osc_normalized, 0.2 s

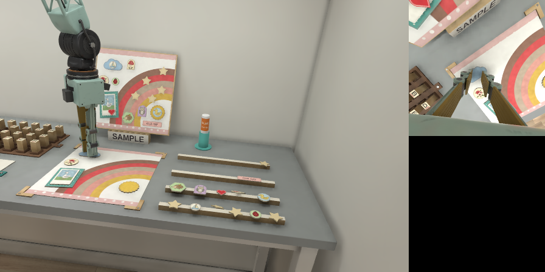R 625 -275 32, 0 0 -100, -69 -72 0, 30. Camera -198 -687 464, 92 3 -39, 6 -99 8

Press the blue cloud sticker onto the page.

[0.000, -0.001, 0.000, 0.000, 0.000, 0.000, 0.66]
